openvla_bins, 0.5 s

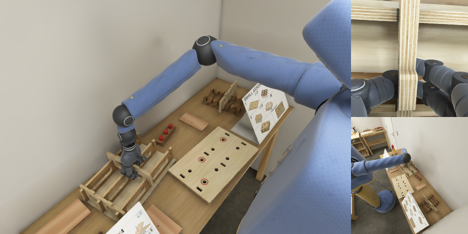R -201 273 1195, 1 78 63, -54 53 -65, 0, tips 0 -3 172, 15 4 175, -15 5 175. Base. Camera 1083, -5 -74 -67

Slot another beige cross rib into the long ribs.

129 125 129 128 129 128 0 128 113 134 128 142 133 128 140 132 128 128 128
